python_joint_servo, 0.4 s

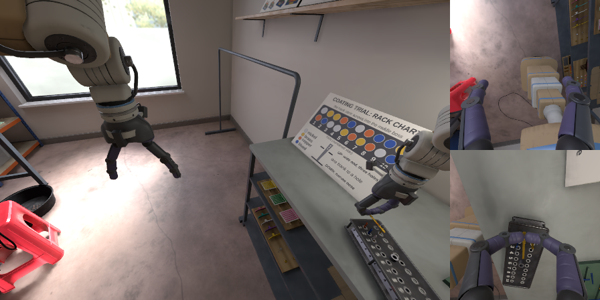R joints -38 135 16 106 -47 23 -136, 376 -430 900, 3 3 -100, 8 -100 -3, 0, tips 0 -9 130, 0 7 131. L joints 140 14 -121 92 -72 46 -107, 400 177 1058, 0 0 -100, 0 -100 0, 126, tips 0 75 146, 0 -74 147. Torso joints 450. Base. Head -2 36. Camera 113 -4 1334, 80 -3 -59, -3 -100 0
right.servo_j([-0.656, 2.364, 0.280, 1.858, -0.812, 0.401, -2.369])
right.gripper.move(0.000)
right.move_thumb(0.000, -0.009, 0.130)
right.move_index(0.000, 0.007, 0.131)
left.servo_j([2.444, 0.236, -2.109, 1.610, -1.249, 0.795, -1.863])
left.gripper.move(0.126)
left.move_thumb(0.000, 0.075, 0.146)
left.move_index(0.000, -0.074, 0.147)
torso.move(0.450)
base.move(0.000, 0.000, 0.000)
head.move(-0.032, 0.631)

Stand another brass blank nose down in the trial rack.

right.servo_j([-0.510, 2.100, 0.307, 1.941, -0.909, 0.323, -1.733])
right.move_thumb(0.000, -0.005, 0.127)
right.move_index(0.000, -0.001, 0.126)
